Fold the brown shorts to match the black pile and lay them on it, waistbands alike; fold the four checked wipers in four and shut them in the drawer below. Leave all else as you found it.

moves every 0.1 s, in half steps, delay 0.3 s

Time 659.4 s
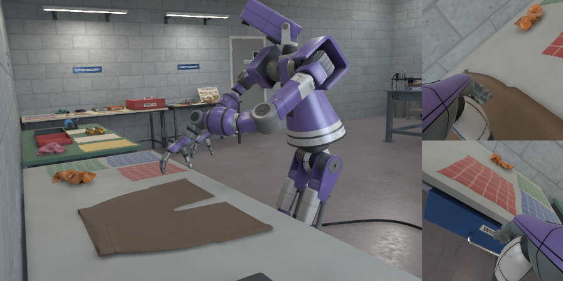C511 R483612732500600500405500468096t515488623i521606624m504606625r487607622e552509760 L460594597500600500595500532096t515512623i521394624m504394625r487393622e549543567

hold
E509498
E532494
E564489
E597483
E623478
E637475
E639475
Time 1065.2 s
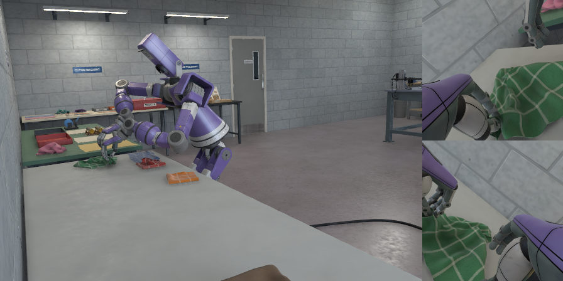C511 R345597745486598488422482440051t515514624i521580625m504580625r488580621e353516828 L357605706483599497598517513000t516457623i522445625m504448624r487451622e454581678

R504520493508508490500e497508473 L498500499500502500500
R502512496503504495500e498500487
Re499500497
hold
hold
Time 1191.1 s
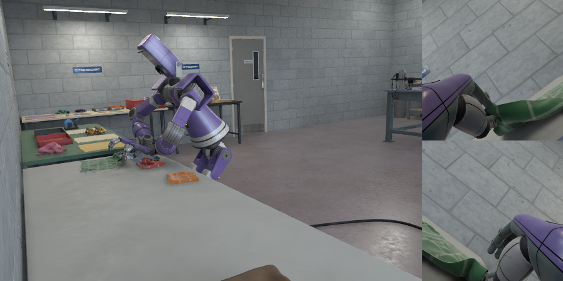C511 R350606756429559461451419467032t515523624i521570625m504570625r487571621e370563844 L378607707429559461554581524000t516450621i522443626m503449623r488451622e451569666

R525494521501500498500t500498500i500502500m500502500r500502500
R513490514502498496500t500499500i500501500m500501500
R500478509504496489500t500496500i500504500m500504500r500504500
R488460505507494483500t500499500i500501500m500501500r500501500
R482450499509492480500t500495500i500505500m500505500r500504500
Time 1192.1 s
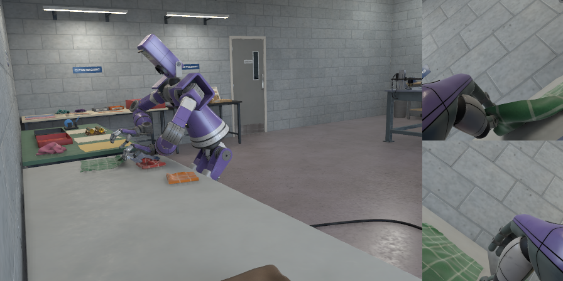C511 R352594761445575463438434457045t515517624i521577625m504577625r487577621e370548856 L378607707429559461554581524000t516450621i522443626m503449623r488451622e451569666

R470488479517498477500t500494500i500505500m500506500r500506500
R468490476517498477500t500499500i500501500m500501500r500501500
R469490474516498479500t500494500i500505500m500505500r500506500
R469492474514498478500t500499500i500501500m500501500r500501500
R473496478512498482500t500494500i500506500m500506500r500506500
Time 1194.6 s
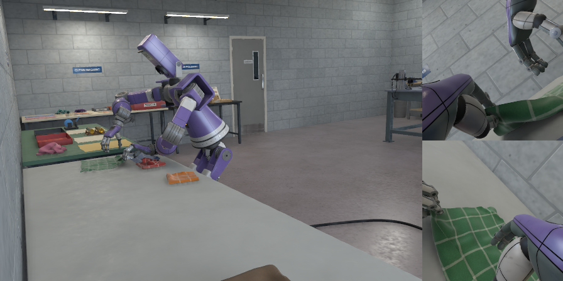C511 R357600734503600505441505419072t515503624i521590626m504591625r487591622e352534824 L378607707429559461554581524000t516450621i522443626m503449623r488451622e450569666

R519534499506496494500
R513528505
R511520508500500500500
R511508513e501500507
R516502520e500496512
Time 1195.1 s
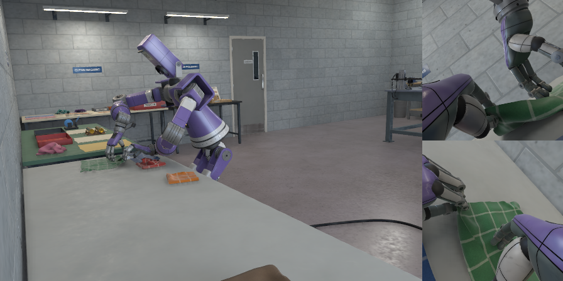C511 R363610731509599514446516417072t515503624i521590626m504591625r487591622e352538816 L378607707429559461554581524000t516450621i522443626m503449623r488451622e450569666

R522498526
R524500531
R522500535
R522500539
R520500543
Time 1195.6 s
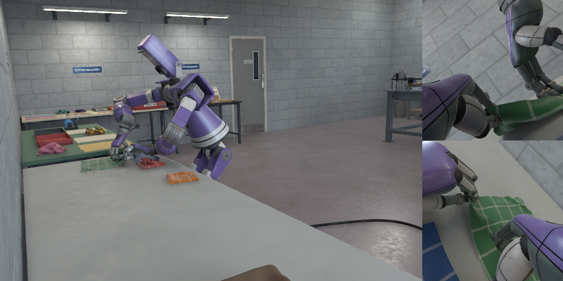C511 R368611737508599513446516417072t515503624i521590626m504591625r487591622e352539820 L378607707429559461554581524000t516450621i522443626m503449623r488451622e450569666

R514500544
R511500542
R506502544
R500502546e512486541
R496500545e514484546
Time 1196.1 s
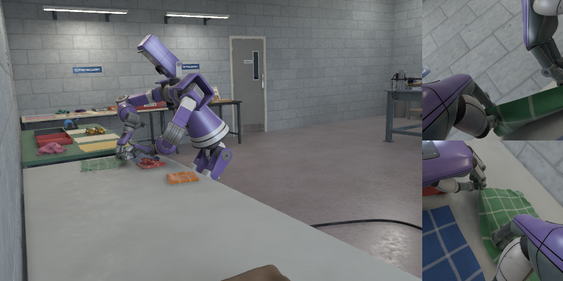C511 R373610748508599513446516417073t515503624i521591626m504591625r487591622e355539831 L378607707429559461554581524000t516450621i522443626m503449623r488451622e450569666

R492498544
R489500544
R488500543
R487500545
R487500545
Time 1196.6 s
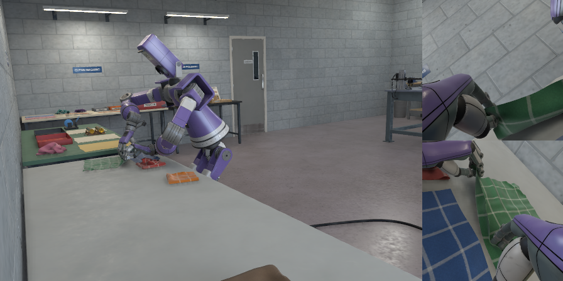C511 R372610761509599513446516417073t515503624i521591626m504591625r487591622e359536844 L378607707429559461554581524000t516450621i522443626m503449623r488451622e451569666

R485500544
R485500540
R485492535500502500500
R484480533500504500500
R483470523500506500500
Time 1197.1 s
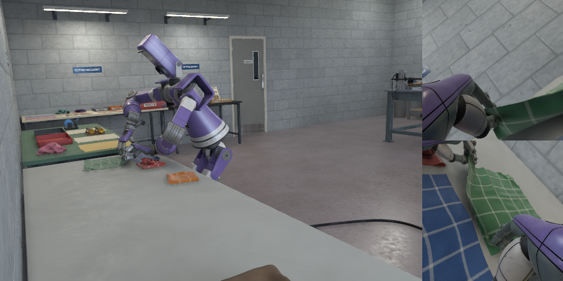C511 R368610772509599513446516417073t515503624i521591626m504591625r487591622e367533857 L378607707429559461554581524000t516450621i522443626m503449623r488451622e450569666

R484466512499508502500
R485468503495510504500
R481470497494514506500
R478472490493514508500
R477476483492512507500
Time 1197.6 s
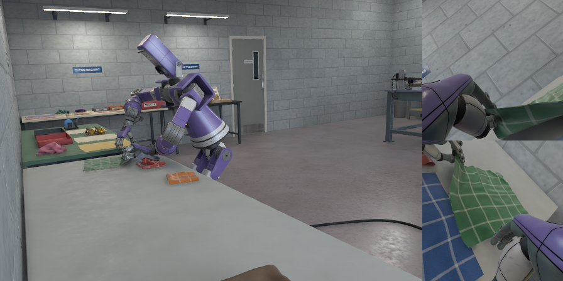C511 R364603777508599511441513421073t515503624i521591626m504591625r487591622e372530864 L378607707429559461554581524000t516450621i522443626m503449623r488451622e450569666

R474478477492514507500
R472478471492514507500e480492478
R473480467493512508500
R471482461493512508500
R476488464494510506500
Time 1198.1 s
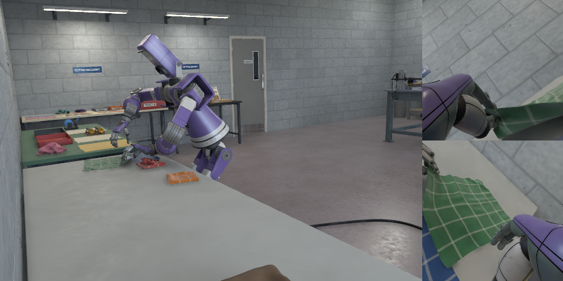C511 R357596772502600503430504429073t515503624i521591626m504591625r487591622e370529862 L378607707429559461554581524000t516450621i522443626m503449623r488451622e450569666

R482492470495508504500
R490496481
R496498491
hold
hold
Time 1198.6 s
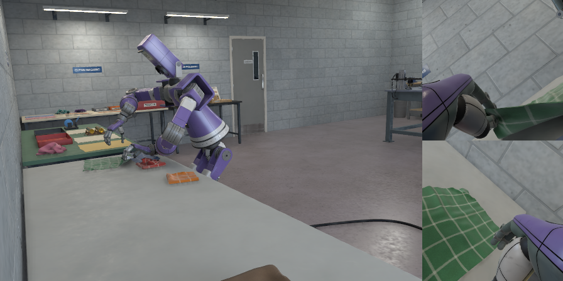C511 R351593764498600499424497435073t515503624i521591626m504591625r487591622e364529855 L378607707429559461554581524000t516450621i522443626m503449623r488451622e450569666

L504500500
L508500502e515508501
L511502501e522512501
L513502500e521512500
L515500501e521510500
L514500503e520510502
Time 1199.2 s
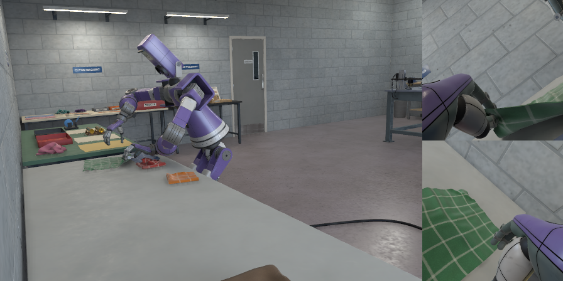C511 R351593763498600499424497435073t515503624i521591626m504591625r487591622e364529854 L379607707429559461554581524000t516450621i522443626m503449623r488451622e453570667

L510500503e520508502
L509502500i498523489e517508502
Lt502488493i498516493m501501499r499496500e511504501
L502500501t500508501i499502497m501491501r500489500
Lt499522504i500492499m500486502r500485501
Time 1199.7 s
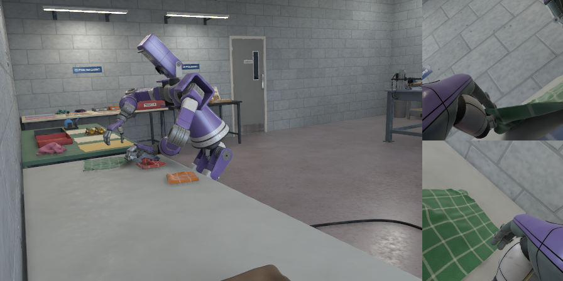C511 R351593763498600499424497435073t515503624i521591626m504591625r487591622e364529854 L383607707429559461554581524000t516450621i522443626m503449623r488451622e458573667

Lt499525504i500490499m500489501r501490499
Lt499520503m500489501r500492500
Lt500507501m500495501
Lt500500501i500500501
Lt500498500r500499500
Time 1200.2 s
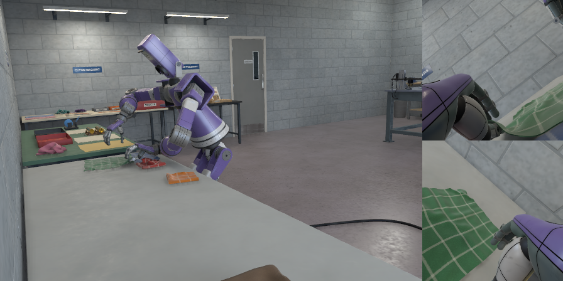C511 R351593763498600499424497435073t515503624i521591626m504591625r487591622e364529854 L383607708429559461554581524021t515471624i521434625m504437624r488436621e459573667

hold
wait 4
L503500499t500501500i500499500r500499500
L513498505
L524498511t500502500i500498500m500499500r500498500
L531494515t500501500e520512504
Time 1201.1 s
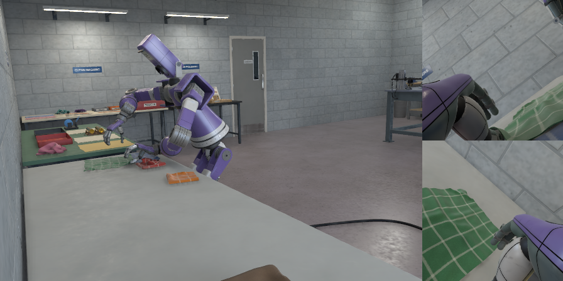C511 R351593763498600499424497435073t515503624i521591626m504591625r487591622e364529854 L383607707429559461554581524026t515474625i521433626m504432626r487432622e459573667

L534488516t500501500m500498500r500498500e532514504
L526482512501500498500t500502500i500498500m500498500e526506498
L515476506504502493500
L499462497508504489500t500503500i500497500m500497500r500497500
L489450492511506483500t500501500i500499500m500499500r500498500
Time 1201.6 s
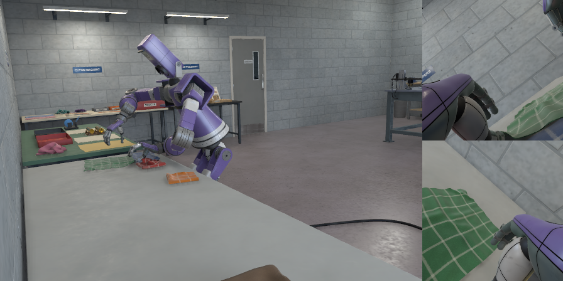C511 R351593763498600499424497435073t515503624i521591626m504591625r487591622e364529854 L390605711429559462554581524030t515475625i521431626m504431626r487430622e465575667

L483448489513506480500t500503500i500497500m500497500r500496500
L482454488513506480500t500502500i500499500m500499500r500499500e491454470
L476468489512506477500t500505500i500496500m500496500r500496500
L472484489511506476500t501501500i500499500m500499500r500499500
L469492490511506476500t501505500i500495500m500495500r500495500
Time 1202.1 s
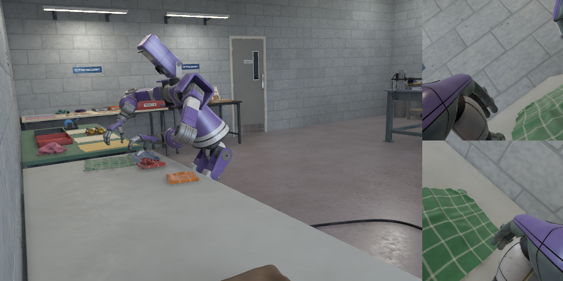C511 R351593763498600499424497435073t515503624i521591626m504591625r487591622e364529854 L389594710437572471566570528036t514479624i521427626m504427626r487426622e465566660

L467496489512504474500t500501500i500499500m500499500r500499500
L461498488510504474500t500506500i500494500m500494500r500495500
L457498488510504474500t500501500i500499500m500499500r500499500e466464491
L452498488510504474500t500506500i500494500m500494500r500494500e464462492
L449498486509506475500t500501500i500499500m500499500r500499500e465466497
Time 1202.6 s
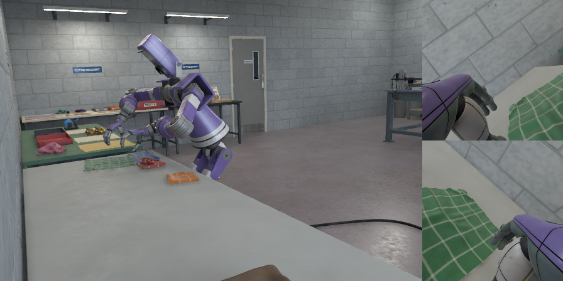C511 R351593763498600499424497435073t515503624i521591626m504591625r487591622e364529854 L381591707454587482581549531045t515483625i521423626m504423626r487422622e459557657

L446496486509506475500t500506500i500494500m500494500r500494500e463470500
L449498488508504477500t500502500i500498500m500498500r500498500e462474502
L459498491507502483500t500505500i500496500m500496500r500496499
L470498493507502488500
L483498498504502493500r500498500
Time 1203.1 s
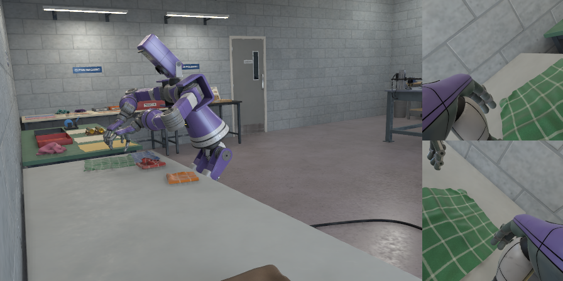C511 R351593763498600499424497435073t515503624i521591626m504591625r487591622e364529854 L368591704476597491592526530058t515489625i521416626m504417626r487416622e449548656

L494500499
hold
hold
R495502493500504500500 L496504498
R489506483500510500500m500499500 L493508496502498496500i500499500m500499500r500499500
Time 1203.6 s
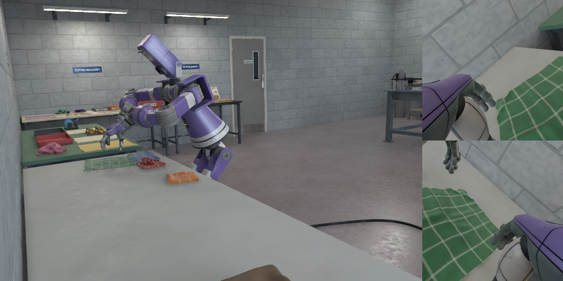C511 R351593763498600499424497435073t515503624i521591626m504591625r487591622e364529854 L363591703484599495594517530064t515493625i521414626m504414626r487413622e446546657

R483510473500514500500 L489512494501498494500
R477512467500516500500t500501500m500500499r500499500 L487514495501500494500t500501500
R478514465498518499500i500499500m500499500 L485520494502500492500
R479518468501520498500 L485522494504498493500t500501500i500499500m500499500r500499500
R481522472501520498500i500499500e479508450 L487524495504498493500
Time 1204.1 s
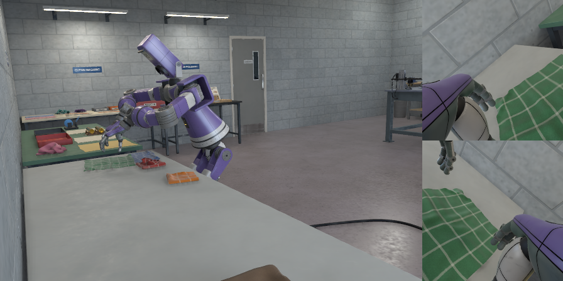C511 R348595759498600499419497441072t515503624i521591626m504590625r487591622e360531847 L361593702487599495594514531065t515493625i521413626m504413626r487412622e444547658

R485524473500520500500i500499500m500499500 L489526496502500492500t500501500m500499500
R486524479500520500500 L490528497502500492500
R490526485500520500500t500501500i500501500r500499500 L492530498502500492500i500499500m500499500e489502508
R493528492500518500500i500499500 L495532497502500492500
R497530496500514500500 L496530498503498495500
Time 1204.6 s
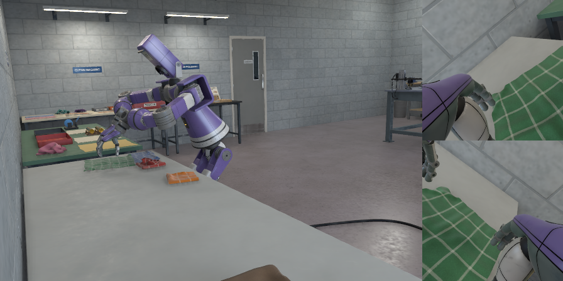C511 R343600751499600499410499457070t515504624i521589626m504589625r487590622e355534834 L358600701494600498595506532067t515494625i521412626m504412626r487411622e441549660

R501532498 L500534500
R501532498500502500500 L500530500
R500526500 L500526500
R500520500 L500520500
R500510500 L500510500
